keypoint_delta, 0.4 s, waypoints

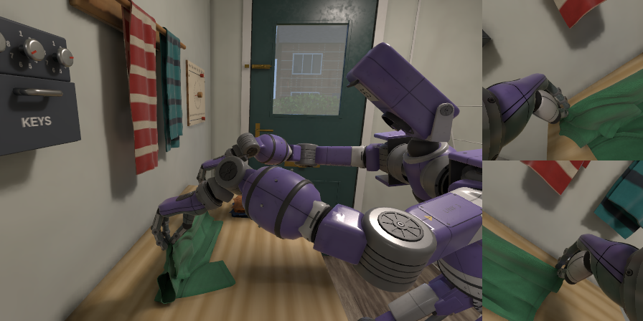R -122 303 898, -25 97 2, -97 -25 6, 0, tips 15 44 122, 24 54 125, 4 55 124, -12 50 122. L -157 305 532, -26 97 2, 96 26 -7, 0, tips 16 -43 123, 24 -55 125, 4 -54 125, -13 -50 122. Base. Camera 449, 0 21 98, 100 -2 0

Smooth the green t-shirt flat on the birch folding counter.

R518509498498500501498500501t504523488i495486493m500493497r500500500 L520509498500499500500499500t502477488i496517493m500507497r500500500 B500500500
